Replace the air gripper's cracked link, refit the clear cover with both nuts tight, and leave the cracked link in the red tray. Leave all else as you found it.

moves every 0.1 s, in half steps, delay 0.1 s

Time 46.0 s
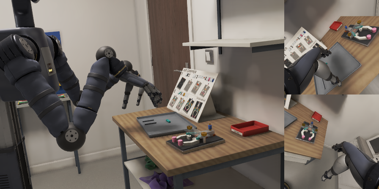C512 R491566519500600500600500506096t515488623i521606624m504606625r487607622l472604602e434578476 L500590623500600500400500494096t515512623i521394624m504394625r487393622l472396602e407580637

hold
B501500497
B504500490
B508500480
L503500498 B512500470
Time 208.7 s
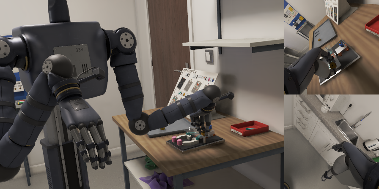C512 R465566410500600500561500420096t515488623i521606624m504606625r487607622l472604602e398578433 L558614562500600500532500405017t515473624i523441625m506439625r490460562l479461556e488589531

L500500500500548500500e457510551
L500500500500568500500r500499497l500500498e441510581
L500500500500588500500
L500500500500602500500e419494601
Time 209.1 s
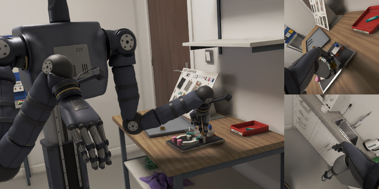C512 R465566409500600500561500420096t515488623i521606624m504606625r487607622l472604602e398578433 L558614562500600500499500400017t516473624i523441625m506440625r490460559l479461554e481590541

L499498498500610500500t499486496m500508496r500499498l500499498
L499498498499612498500t499484495i499508497e425466628
L497500499499612498500t499483495i499509497m499510496
L497498499499610498500r499499499l500499499
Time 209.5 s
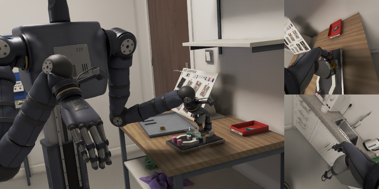C512 R466566410500600500561500420096t515488623i521606624m504606625r487607622l472604602e398578433 L559615561500600501421500439017t516472624i524441625m507440625r490458557l478459551e462584572

L498498501500608500500m499510495
L497500502498606501500m500511495r500499499
L497500502498604501500e530386637
L497498502497602499500
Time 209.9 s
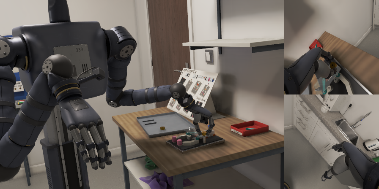C512 R466566410500600500561500420096t515488623i521606624m504606625r487607622l472604602e398578433 L559615561500600501400500505017t516472624i524440625m506439625r490458556l478458551e461570596

L497498502497594499500e578370604
L498500504500584500500
L498500504501580502500e576428538
L499500506501580502500e549496501
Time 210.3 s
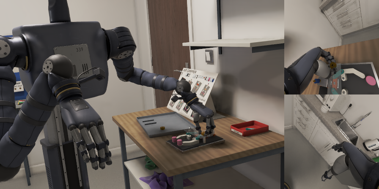C512 R466566410500600500561500420096t515488623i521606624m504606625r487607622l472604602e398578433 L558614561500600501428500569017t516471624i524440625m507439626r490457556l478458551e477543618

L501500504498584501500e532546476
L501500504498590501500e539566461
L501500504500600500500t498485496e566544465
L501500504500608500500
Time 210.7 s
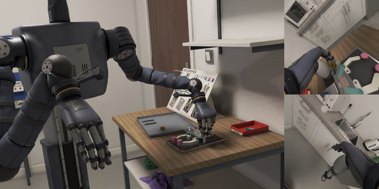C512 R465566409500600500561500420096t515488623i521606624m504606625r487607622l472604602e398578433 L558614561500600500491500600017t516471624i524441625m507439626r490457556l478458551e490551613

L501500504501612502500
L502500503501612502500
L502500503501612502500
L504500502503612501500t500483495i499507498m499511495e601450471
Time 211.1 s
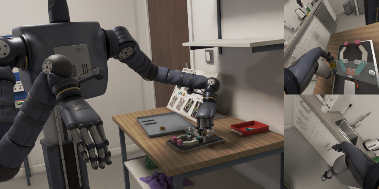C512 R465566410500600500561500420096t515488623i521606624m504606625r487607622l472604602e398578433 L558615561500600499560500580017t515472624i524441625m507439625r490457556l478458551e507547610

L504500502502610499500
L504498502500604500500e577452467
L504498502501592502500
L504500502503576501500
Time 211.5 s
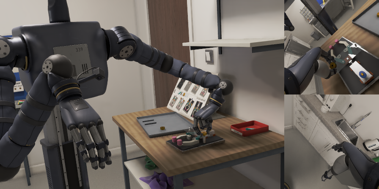C512 R465566410500600500561500420096t515488623i521606624m504606625r487607622l472604602e398578433 L558614561500600499599500512017t515472624i524442625m506440625r490457556l478458551e525537603

L503498501502556499500
L503498501500540500500t500490497i499504498m500507497
L502500499500526500500t500498500i500501500m500501500
L502498499t500501500i500499500m500499500
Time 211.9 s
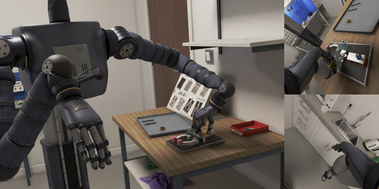C512 R465566410500600500561500420096t515488623i521606624m504606625r487607622l472604602e398578433 L558614562500600500595500468017t515472624i524441625m506440625r490457556l478458551e532532599

L502498499500492500500t500503500i500498500m500498500
L502498499500472500500t499504500i500497500m500497500
L502498499500446500500t499506500i500492500m500493500r500501502l500501501
L500498500500422500500t500511500i499482499m500485499r500503503
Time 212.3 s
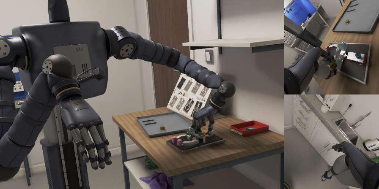C512 R465566410500600500561500420096t515488623i521606624m504606625r487607622l472604602e398578433 L558614561500600500597500477025t515476624i525437626m506435626r490457556l478458551e530534600

L498498501500404500500t500507500r500500505l500501504
L498500501500394500500t500503500i499492500m500493500r500501504
L499500503500390500500l501501506e421536537
L499500503500390500500i500502500m500501500r500499504l501500503
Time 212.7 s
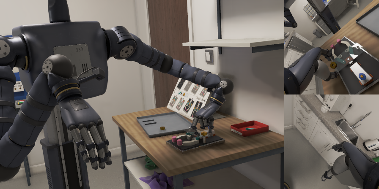C512 R465566410500600500561500420096t515488623i521606624m504606625r487607622l472604602e398578433 L558614561500600500588500548047t515484624i524422625m506422625r490459561l478460555e516542607

L500500500502390499500r500499504l500500503
L499500498501390497500l500500502
L499498498499390498500
L498498501499390498500r500501501e381548496
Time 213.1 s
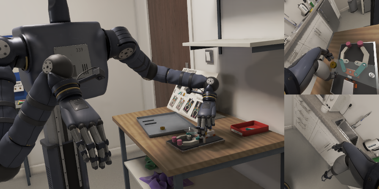C512 R466566410500600500561500420096t515488623i521606624m504606625r487607622l472604602e398578433 L558614562500600500524500597045t515483624i524423625m506423625r490458565l478460559e494549613

L500500500500390500500
L499502496500388500500l501501501
L498500497501390497500e401542468
L499498496501392497500
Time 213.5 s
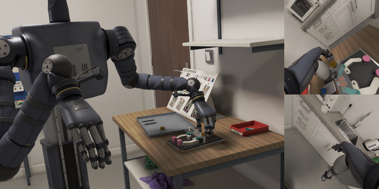C512 R465566410500600500561500420096t515488623i521606624m504606625r487607622l472604602e398578433 L558614562499600500444499583045t515483624i524423625m506423625r490459566l479461560e471558608

L499498496501398497500
L501500494501402497500
L502500496500398500500e464580386
L501500494501392502500e494558412
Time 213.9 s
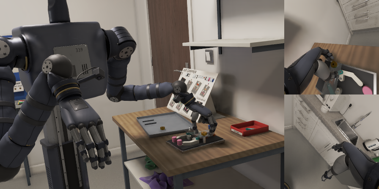C512 R465566410500600500561500420096t515488623i521606624m504606625r487607622l472604602e398578433 L558614562500600499404500529045t515483624i524423625m506423625r490459566l479461560e460570595

L501500494503390501500e525538444
L502500496503388501500e554530466
L503498498503388501500e582526478
L504498499503388501500e593528466
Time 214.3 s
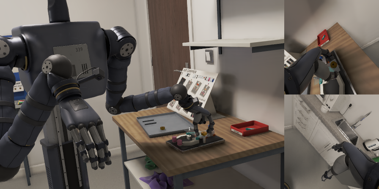C512 R465566409500600500561500420096t515488623i521606624m504606625r487607622l472604602e398578433 L558614562500600499413499450045t515483624i524423625m506423625r490459566l479461560e463580581

L504498499503388501500e588536426
L503496498503392501500t500496500i500504500m500504500e575542382
L502496496501404502500t500495500m500505500e554540330
L501500497501418502500t500495500i500504500m500505500e545522310
